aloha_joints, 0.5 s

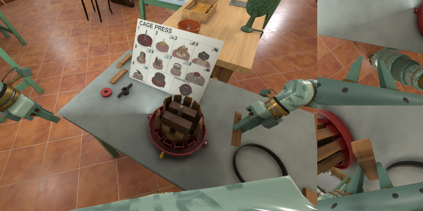R joints 47 84 -73 109 -88 66 -2, 324 -350 94, -5 52 -86, -13 -85 -51, 29. L joints 24 42 -4 112 121 -141 -136, 419 315 172, 9 -31 -95, -62 -76 19, 35. Torso joints 386. Base. Camera 122 -10 592, 57 -8 -82, -13 -99 0
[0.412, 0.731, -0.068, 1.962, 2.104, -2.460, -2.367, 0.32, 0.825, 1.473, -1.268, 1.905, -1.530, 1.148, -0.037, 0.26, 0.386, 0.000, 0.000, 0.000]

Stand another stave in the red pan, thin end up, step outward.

[0.411, 0.731, -0.067, 1.961, 2.104, -2.460, -2.368, 0.32, 0.826, 1.473, -1.268, 1.906, -1.532, 1.148, -0.035, 0.00, 0.386, 0.002, 0.071, -0.255]
